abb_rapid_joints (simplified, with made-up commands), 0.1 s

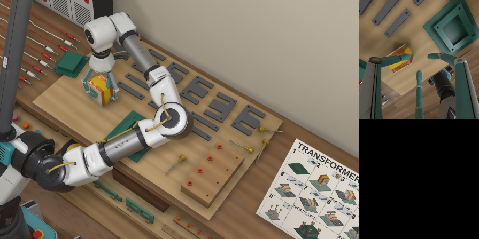R joints 144 39 -88 107 -61 102 52, 492 -81 922, 0 0 -100, -94 -35 0, 52, tips 0 -33 199, 28 16 199, -28 16 199. Torso joints 82. Base. Camera -334 -905 2343, 51 31 -80, 59 -80 6
MoveAbsJ [144.3,38.6,-88.0,107.3,-61.2,102.3,51.7], v10, fine, tool0;
g_MoveTo 51.9;
Set_thumb [0.0,-32.6,199.4];
Set_index [28.1,15.8,199.2];
Set_middle [-27.8,16.2,199.1];
Set_torso [82.3];
Set_base [0.0,0.0,0.0];

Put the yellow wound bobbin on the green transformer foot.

MoveAbsJ [144.9,38.1,-87.7,106.3,-60.6,102.9,52.1], v40, fine, tool0;
g_MoveTo 62.5;
Set_thumb [0.0,-39.6,199.4];
Set_index [34.6,19.8,199.2];
Set_middle [-34.3,19.7,199.1];
Set_base [0.3,-0.2,0.0];
